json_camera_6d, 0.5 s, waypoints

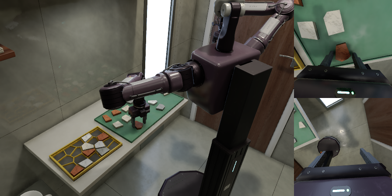R 468 -316 1550, -3 83 56, 82 -29 48, 110. L -45 144 1347, -3 83 56, 84 -28 47, 61. Base. Camera 908, 3 -83 -56
{"right": {"position": [0.468, -0.316, 1.550], "rotation": [-0.564, -0.479, 0.672, 0.825, -0.293, 0.484], "gripper": 0.110}, "left": {"position": [-0.045, 0.144, 1.347], "rotation": [-0.548, -0.487, 0.680, 0.836, -0.285, 0.470], "gripper": 0.061}, "base": [0.000, 0.000, 0.000]}

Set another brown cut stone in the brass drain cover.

{"right": {"position": [0.468, -0.316, 1.550], "rotation": [-0.564, -0.480, 0.671, 0.825, -0.293, 0.484], "gripper": 0.110}, "left": {"position": [-0.045, 0.143, 1.347], "rotation": [-0.548, -0.488, 0.679, 0.836, -0.285, 0.470], "gripper": 0.041}, "base": [0.000, 0.000, 0.000]}
